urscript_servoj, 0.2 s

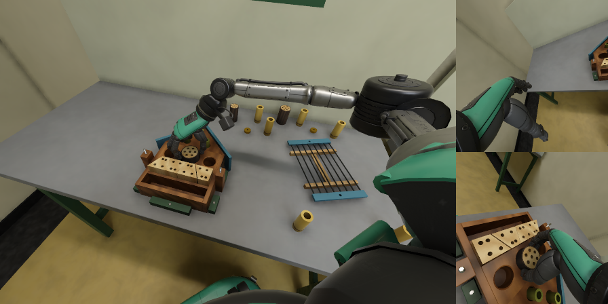R joints 81 54 -87 97 105 -52 -43, 493 -128 80, 0 0 -100, 22 98 1, 53, tips 16 14 124, 24 82 125, 6 82 125, -10 43 56, -22 42 51. L joints 108 85 -62 117 94 -91 24, 410 331 396, 0 0 -100, -99 16 0, 96, tips 15 12 123, 21 -106 124, 4 -106 125, -13 -107 122, -28 -104 102. Torso joints 271. Base. Head -28 43. Camera 115 -39 503, 58 -34 -74, -46 -88 5
servoj([1.4190, 0.9341, -1.5244, 1.6931, 1.8342, -0.9144, -0.7555]) # right
rq_move(114) # right
set_thumb([0.016, 0.014, 0.124]) # right
set_index([0.024, 0.082, 0.125]) # right
set_middle([0.006, 0.082, 0.125]) # right
set_ring([-0.010, 0.043, 0.056]) # right
set_little([-0.022, 0.042, 0.051]) # right
servoj([1.8905, 1.4757, -1.0900, 2.0384, 1.6492, -1.5924, 0.4269]) # left
rq_move(0) # left
set_thumb([0.015, 0.012, 0.123]) # left
set_index([0.021, -0.106, 0.124]) # left
set_middle([0.004, -0.106, 0.125]) # left
set_ring([-0.013, -0.107, 0.122]) # left
set_little([-0.028, -0.104, 0.102]) # left
set_torso([0.271])
set_base([0.000, 0.000, 0.0000])
set_head([-0.4859, 0.7499])

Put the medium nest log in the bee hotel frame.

rq_move(98) # right
set_thumb([0.016, 0.010, 0.124]) # right
set_index([0.024, 0.084, 0.125]) # right
set_middle([0.006, 0.084, 0.125]) # right
set_ring([-0.010, 0.040, 0.062]) # right
set_little([-0.021, 0.040, 0.056]) # right
set_base([0.000, 0.000, -0.0001])
